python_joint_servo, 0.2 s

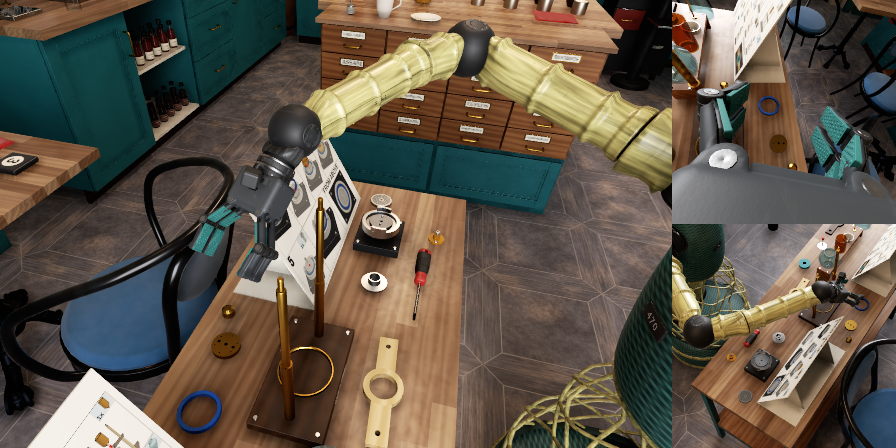R joints 105 37 76 97 113 35 -14, 853 37 243, 32 70 -64, 91 -42 -1, 90. Torso joints 498. Camera 613 496 718, 12 -77 -63, -98 -17 3
arm.servo_j([1.834, 0.651, 1.333, 1.690, 1.964, 0.607, -0.238])
arm.gripper.move(0.090)
torso.move(0.498)

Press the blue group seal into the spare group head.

arm.servo_j([1.786, 0.568, 1.335, 1.621, 1.964, 0.607, -0.284])
